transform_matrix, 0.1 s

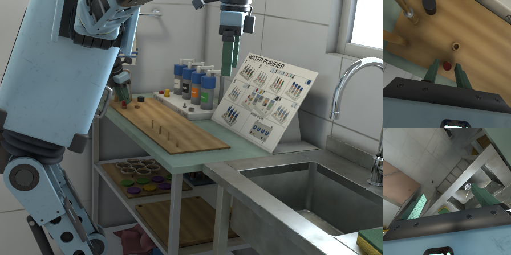R 334 -371 353, -1 0 -100, 42 91 0, 110. L 219 562 47, 33 16 -93, 45 -89 0, 38. Base. Camera -36 -1454 543, 25 93 -28, 97 -24 6
right matrix: -0.906 0.422 -0.006 0.334 0.422 0.907 0.000 -0.371 0.005 -0.003 -1.000 0.353; gripper: 0.110
left matrix: 0.833 0.446 0.327 0.219 0.415 -0.895 0.163 0.562 0.366 0.000 -0.931 0.047; gripper: 0.038
base: 0.000 0.000 0.000

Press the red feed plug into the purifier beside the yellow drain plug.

right matrix: -0.906 0.422 -0.005 0.334 0.422 0.906 0.000 -0.371 0.005 -0.002 -1.000 0.353
left matrix: 0.833 0.446 0.328 0.219 0.415 -0.895 0.164 0.562 0.366 0.000 -0.930 0.039
